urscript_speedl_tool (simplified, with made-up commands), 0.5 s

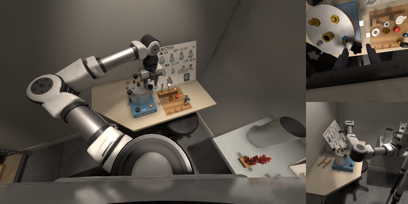R -13 430 421, -1 100 0, 92 1 38, 50. Base. Head -1 55. Camera 622, 0 82 57, 100 0 0

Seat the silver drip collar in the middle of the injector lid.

speedl(in_tool([-0.011, 0.065, -0.041, 0.00, 0.00, 0.47]), a=5)
rq_move(139)
set_base([0.000, 0.000, 0.000])
set_head([0.00, 0.00])
